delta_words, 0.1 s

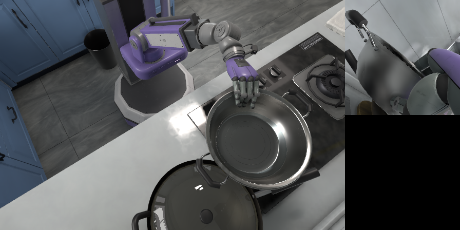R 204 574 302, 4 67 -74, 20 -73 -65, 7, tips 15 35 122, 21 67 122, 5 48 120, -12 54 118, -26 72 108. Camera 1574, -3 91 42, 100 3 0

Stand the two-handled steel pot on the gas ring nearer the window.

R right 44 down 15 away 34 tipnear 2 close 7t502538478i500491498m500498499r500500500l501496500
